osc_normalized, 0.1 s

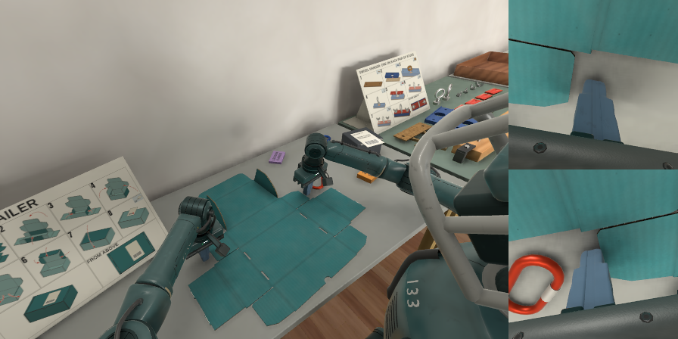R 567 -199 17, 17 -3 -98, -1 100 -3, 0. L 563 212 17, 18 3 -98, 0 100 3, 0. Base. Camera 81 313 633, 69 -43 -59, -59 -80 -10

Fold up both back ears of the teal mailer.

[0.000, 0.000, -0.011, 0.000, 0.000, 0.000, 1.00, 0.001, 0.000, -0.016, 0.000, 0.000, 0.000, 1.00, 0.000, 0.000, 0.000]
